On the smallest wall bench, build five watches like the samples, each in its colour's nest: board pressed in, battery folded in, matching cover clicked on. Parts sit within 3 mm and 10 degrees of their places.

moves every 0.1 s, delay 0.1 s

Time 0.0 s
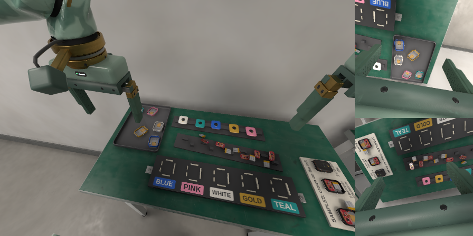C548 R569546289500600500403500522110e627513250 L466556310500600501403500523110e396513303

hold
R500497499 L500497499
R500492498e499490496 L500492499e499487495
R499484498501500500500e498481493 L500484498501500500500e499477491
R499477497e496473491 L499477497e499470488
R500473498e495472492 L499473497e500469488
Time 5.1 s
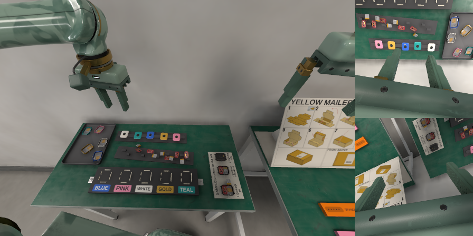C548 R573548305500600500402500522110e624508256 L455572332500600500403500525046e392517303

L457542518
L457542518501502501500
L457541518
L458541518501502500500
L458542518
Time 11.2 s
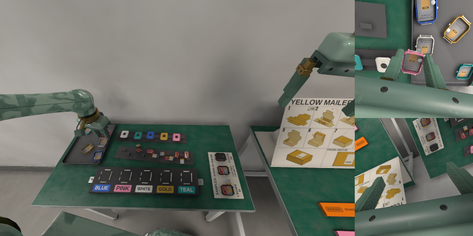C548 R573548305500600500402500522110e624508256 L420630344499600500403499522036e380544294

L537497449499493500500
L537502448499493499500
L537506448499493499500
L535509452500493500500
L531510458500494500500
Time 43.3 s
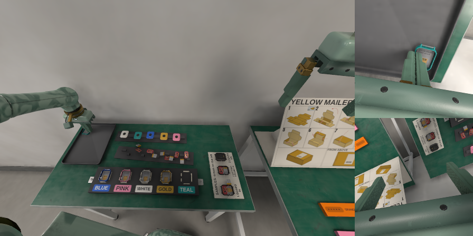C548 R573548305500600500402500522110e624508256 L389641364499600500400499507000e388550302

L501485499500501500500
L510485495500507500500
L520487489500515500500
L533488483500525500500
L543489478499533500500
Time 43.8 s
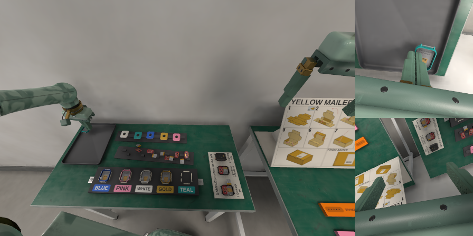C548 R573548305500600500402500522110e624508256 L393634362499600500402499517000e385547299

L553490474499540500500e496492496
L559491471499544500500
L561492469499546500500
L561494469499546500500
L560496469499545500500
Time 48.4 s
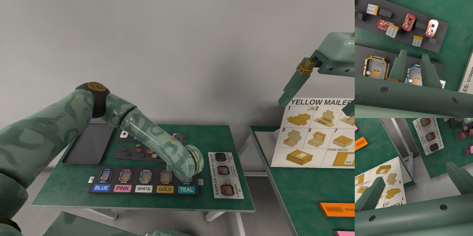C548 R573548305500600500402500522110e624508256 L507636317498592540600503499026e449557324

hold
L500500500501500500500
hold
hold
L499501501494501500500
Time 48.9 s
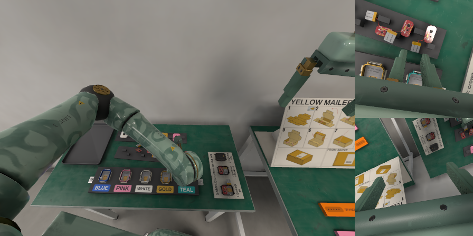C548 R573548305500600500402500522110e624508256 L507637318498589546600502499026e451558323

L499503502488501499500
L500504503485501498500
L501504503486501498500
L501505502491501499500
L500507502
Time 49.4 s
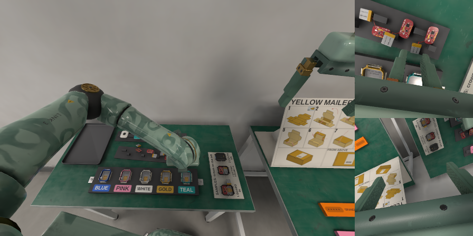C548 R573548305500600500402500522110e624508256 L507639319500596527600500497026e445558324

L500507501
L500505501
L500503500
L500502500
hold
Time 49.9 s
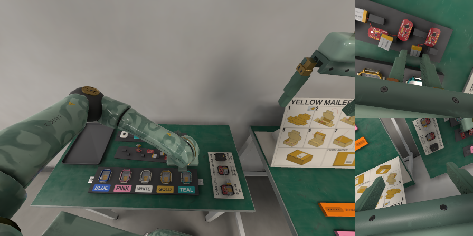C548 R573548305500600500402500522110e624508256 L507642320500597526600500497026e444560323

hold
L500500500500500500488
hold
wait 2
L499500500500500500497
hold
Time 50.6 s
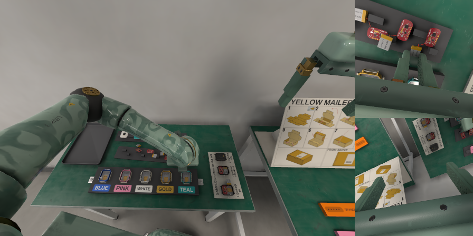C548 R573548305500600500402500522110e624508256 L507643320500597526600500497016e444560323

hold
L500500500
L500498500
L500495500
L500490500
L500487499
L501486498500496498500
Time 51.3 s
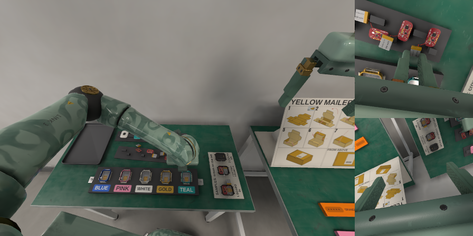C548 R573548305500600500402500522110e624508256 L507641320500597526600500497016e444559323

L503488495498488495500
L507490491495478492500
L510490487493468489500
L512491484491461487500
L513492483490457487500
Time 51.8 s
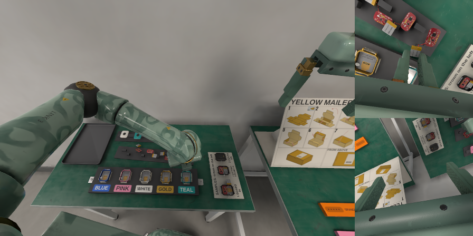C548 R573548305500600500402500522110e624508256 L509635317504598521596490526016e443557324

L513493483489455488500
L514494483488455489500
L514497482487456489500
L513499482486457491500
L511500485487462493500
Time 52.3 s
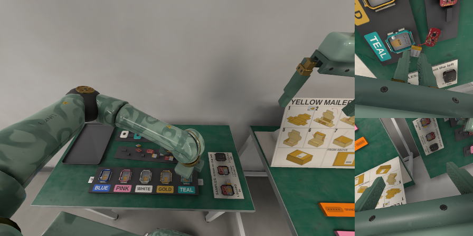C548 R573548305500600500402500522110e624508256 L517632308514599509545485588016e442560323

L509502489489471495500
L505502493493482497500
L502501497497492498500
hold
hold
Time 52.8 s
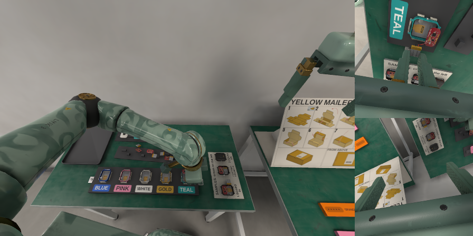C548 R573548305500600500402500522110e624508256 L520633303520598502501498600016e442564322

hold
L500504499501500501500
L500508498
L500509498
L500508499
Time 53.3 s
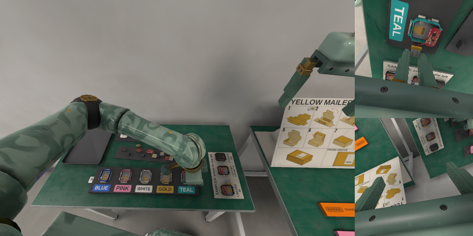C548 R573548305500600500402500522110e624508256 L520634303520598502501497600016e443565321

L500507500
L500505499
L500502499
L500501500500500500505
L500500500
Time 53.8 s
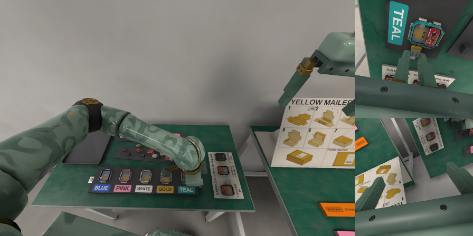C548 R573548305500600500402500522110e624508256 L520638303520598502502497600016e443568321

hold
hold
hold
L500495500
L499492500500500501500
L493494503500501504500
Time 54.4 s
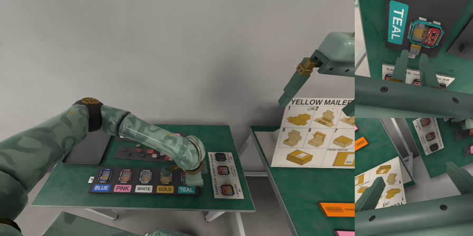C548 R573548305500600500402500522110e624508256 L521637303520598502502497600021e443567321

L488499505500501508479
L485501507499501509500
L484501507499501510500
L483501507499501510500
L485501506499501509500
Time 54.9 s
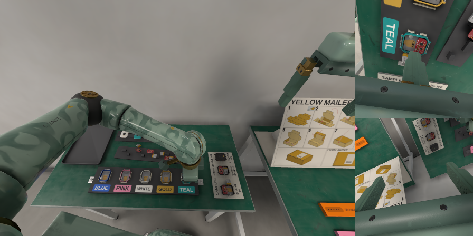C548 R573548305500600500402500522110e624508256 L514636306506600501503499600000e444563322

L491500504500501506500
L497501501
L499504500
L500508499
L500507500
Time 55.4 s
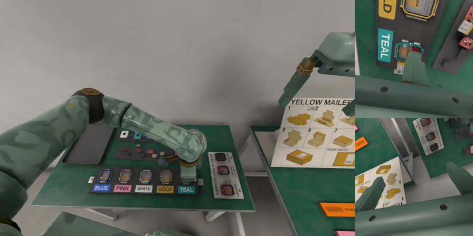C548 R573548305500600500402500522110e624508256 L511637307499600501504499600000e445561323

L500504500
L500502500
L500503499
L500505499
L500506499
L500507499
L499508499
hold
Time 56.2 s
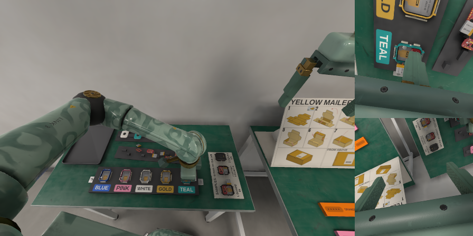C548 R573548305500600500402500522110e624508256 L511639308499600501505499600000e445563323

hold
hold
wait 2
L499509499
hold
L499510499
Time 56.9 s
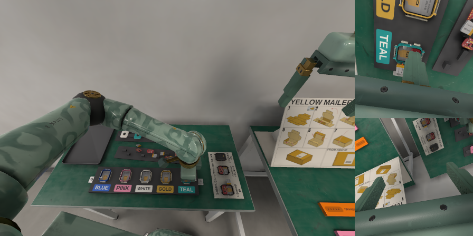C548 R573548305500600500402500522110e624508256 L511639308499600501505499600000e445563323

hold
hold
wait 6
L499504499
L499498499
L499492500
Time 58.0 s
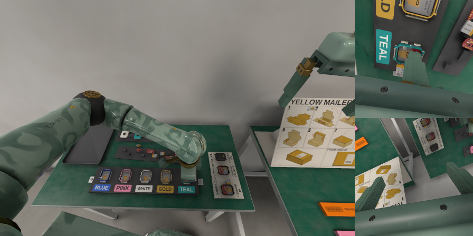C548 R573548305500600500402500522110e624508256 L511639308499600501505499600000e445563323

L499485500500501500500
L497485502500509500500
L494490505500520500525
L490493510501532501500
L486493513501541501500
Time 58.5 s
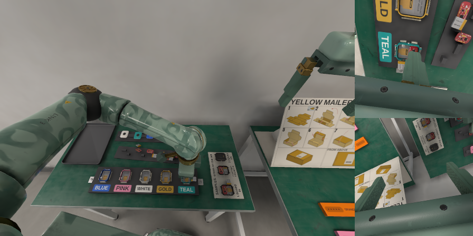C548 R573548305500600500402500522110e624508256 L510634308499600501518499598010e443559324

L485494514501547501500
L484496514501550501500
L484498515501551501500
L484499515501551502500
L485501515501550502500
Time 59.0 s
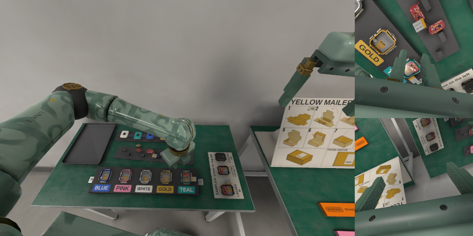C548 R573548305500600500402500522110e624508256 L502631316498600503585500553025e435558323

L486502514500547502500
L488504511500537502500
L491505508500527501500
L496503504500515500500
L499501501
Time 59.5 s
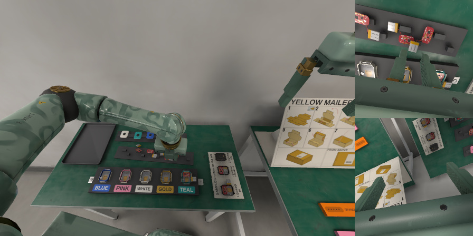C548 R573548305500600500402500522110e624508256 L496633322497600505598504483025e428559322

hold
hold
L500503502496500502500
L500507504492500504500
L500509503494500503500
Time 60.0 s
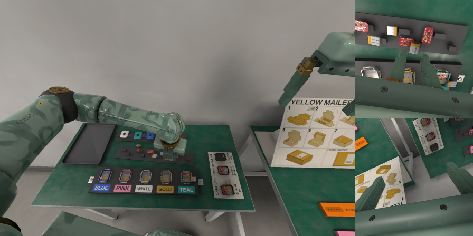C548 R573548305500600500402500522110e624508256 L495634323497600503597504478025e428559322

L499509501
L499507499
L499504499
L500503499
L500503500
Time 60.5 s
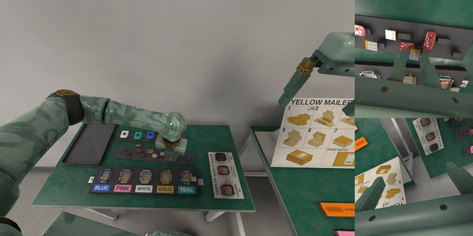C548 R573548305500600500402500522110e624508256 L495638324494600498597505477025e430561322

hold
hold
L500500499500500501488
hold
hold
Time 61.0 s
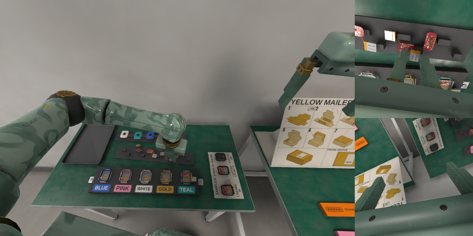C548 R573548305500600500402500522110e624508256 L495638324493600497597506477016e431562321

hold
L500500500500500499497
hold
hold
L499496500
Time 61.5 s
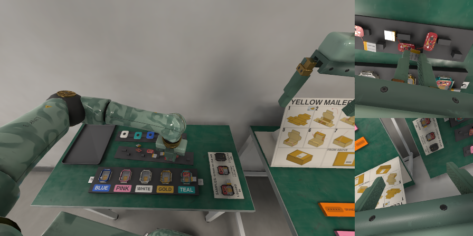C548 R573548305500600500402500522110e624508256 L495638324494600497597506477016e431562321

L499492500
L500488500
L500487499500498501500
L500488497500492501500
L501491493501483502500
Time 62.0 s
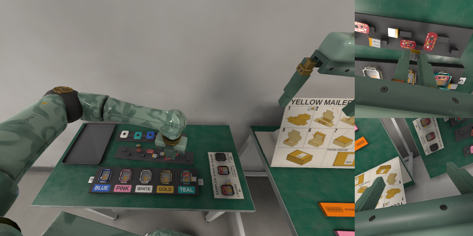C548 R573548305500600500402500522110e624508256 L495634324493600497598506480016e430559322

L502494488502473502500
L503495485502465503500
L503496483502459504500
L503497482502456504500
L502498482503456504500
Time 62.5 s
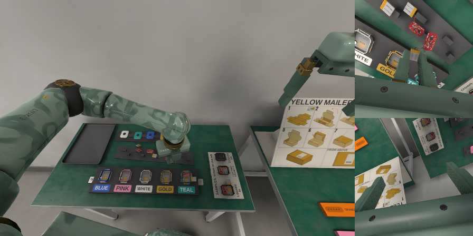C548 R573548305500600500402500522110e624508256 L496631317491600497593510536016e433555324

L502499482504456504500
L503500482504456504500
L503501482504457504500
L502503483503457504500
L502504484503460503500e510501500
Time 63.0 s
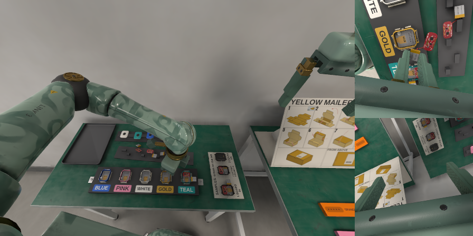C548 R573548305500600500402500522110e624508256 L497631308488599496539509592016e439551325

L502504487503467503500
L502504491503477502500
L501503495501488501500
hold
hold
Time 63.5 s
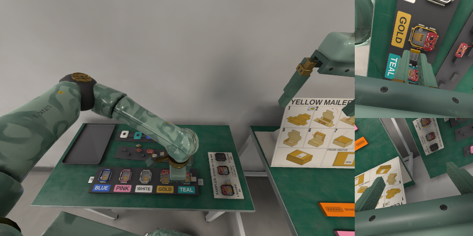C548 R573548305500600500402500522110e624508256 L498634303486599495496505600016e443551325

hold
L500502500500500499500
L500506500499501497500
L500508500
L500508499
L500506499
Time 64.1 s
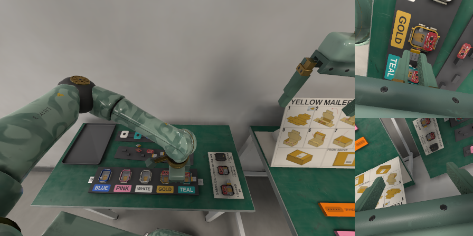C548 R573548305500600500402500522110e624508256 L498635303489599493497506600016e441554325

L500504499
hold
L500500500500500500505
hold
hold
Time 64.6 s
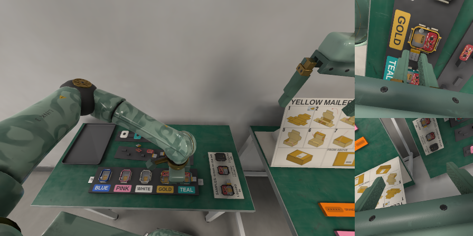C548 R573548305500600500402500522110e624508256 L498638303489599493498506600021e441555324

L500495499
L498492500
L492494504502501497500
L486499508504503495479
L481501510505504493500
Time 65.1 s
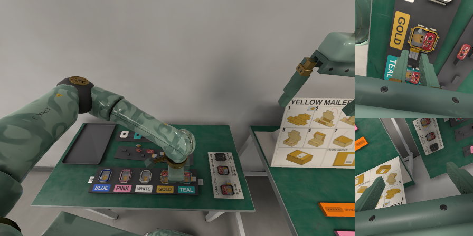C548 R573548305500600500402500522110e624508256 L497636304490599495498505600021e439553325

L481502510505504493500
L488501506
L496501502501501499500
L500504500
L500508499
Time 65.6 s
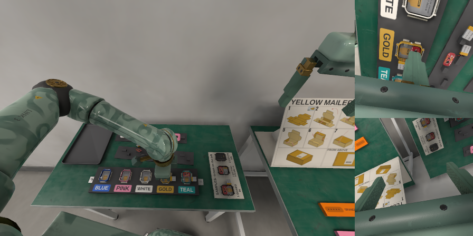C548 R573548305500600500402500522110e624508256 L491636307499600501504499600000e427554323

L500507500
L500504500
L500503499
L500503499
L500504499
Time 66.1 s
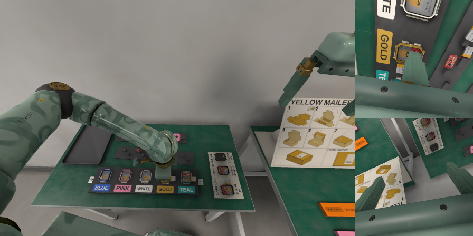C548 R573548305500600500402500522110e624508256 L491639308499600501504499600000e427556323

L500505499
R500500500 L500506499
L500508499
L499509499
L500509499
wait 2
L499504499
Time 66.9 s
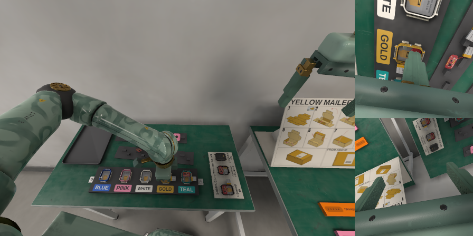C548 R573548305500600500402500522110e624509257 L491639308499600501504499600000e428557323

L499498499
L499491500
L499485501
L496484506500502500500
L491487513501504500525
